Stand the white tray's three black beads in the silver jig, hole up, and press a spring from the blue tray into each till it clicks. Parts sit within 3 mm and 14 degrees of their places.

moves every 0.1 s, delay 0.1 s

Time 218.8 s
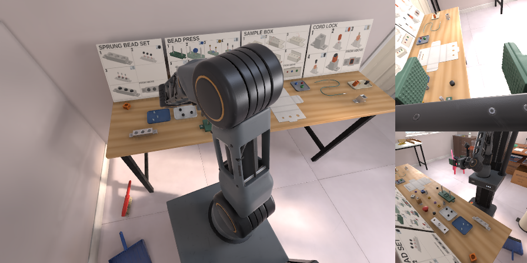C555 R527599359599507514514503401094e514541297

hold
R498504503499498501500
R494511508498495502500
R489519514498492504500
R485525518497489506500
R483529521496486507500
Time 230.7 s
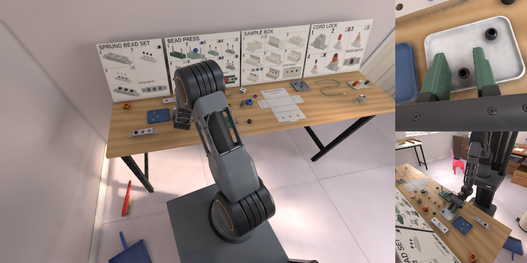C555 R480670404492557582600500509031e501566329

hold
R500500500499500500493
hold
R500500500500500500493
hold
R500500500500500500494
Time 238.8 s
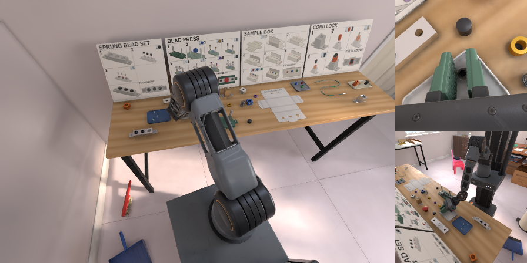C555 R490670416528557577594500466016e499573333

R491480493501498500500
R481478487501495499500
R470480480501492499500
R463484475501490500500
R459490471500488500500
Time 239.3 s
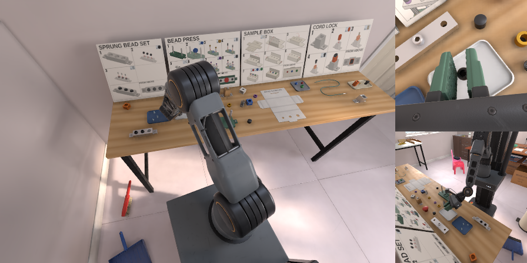C555 R480660409521556580597500474016e498566327

R458495469499488500500
R458499468499488500500
R458500468499487500500
R458501468500487500500
R458502468500488501500
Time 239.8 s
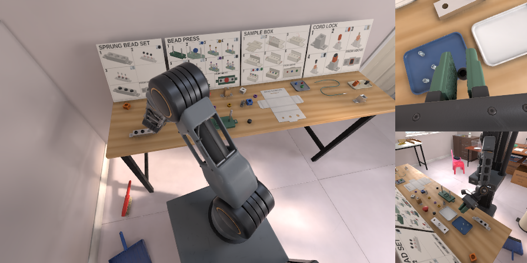C555 R457658392502557582600499498016e491561316

R462504469499488501500
R467506472499489500500
R475509478499492500500
R482512484499495500500
R490513492500497500500
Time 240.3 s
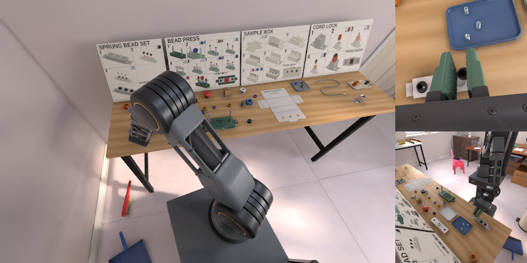C555 R440661377487557581599500516016e484561309

R497512497
R500507500
hold
hold
hold
R501504501
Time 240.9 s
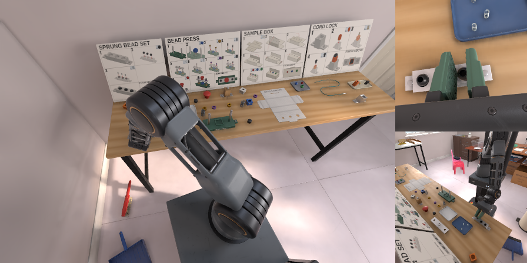C555 R438665376486557581598500518016e481564310

R501508501
R500508500
R500505500500500500510
R500502500500500500508
hold
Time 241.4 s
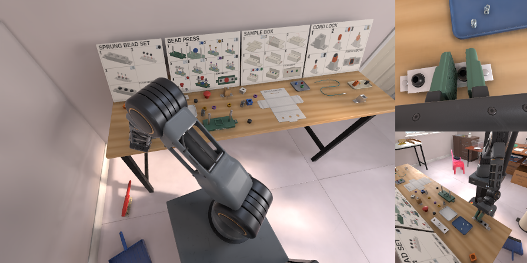C555 R438668376486557581598500518016e480566311

hold
hold
hold
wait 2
R500493500
R501487502500500500533
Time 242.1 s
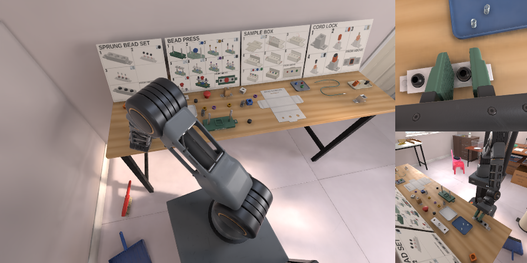C555 R438668376486557581598500518024e479566311

R504488510
R507492520
R508493526
R509493526
R510494525
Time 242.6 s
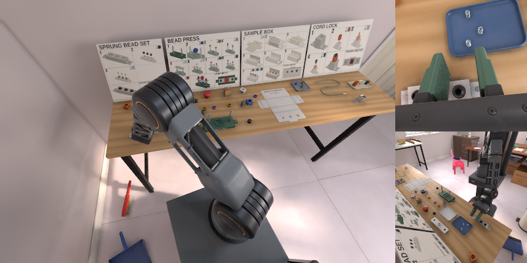C555 R441663383486557581598500518039e484564313

R509494525
R509493525
R508493523
R506496514
R502499505
